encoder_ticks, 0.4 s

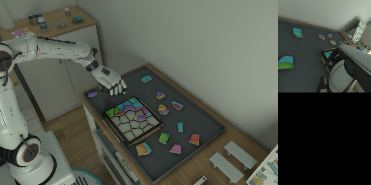R joints -31 7 116 -63 72 87, 537 138 43, -1 -1 -100, 61 -79 0, 24, tips 24 35 155, 24 99 156, 9 62 105, -14 57 90, -30 56 81. Torso joints 357. Base. Camera 194 -623 807, 41 61 -68, 82 -58 -3
1691,2123,3372,1330,2867,3036,24,24,35,155,24,99,156,9,62,105,-14,57,90,-30,56,81,357,0,0,2048

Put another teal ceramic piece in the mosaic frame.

1704,2168,3316,1413,2569,2793,24,24,35,155,24,99,156,9,62,104,-14,57,93,-30,56,84,357,0,0,2048
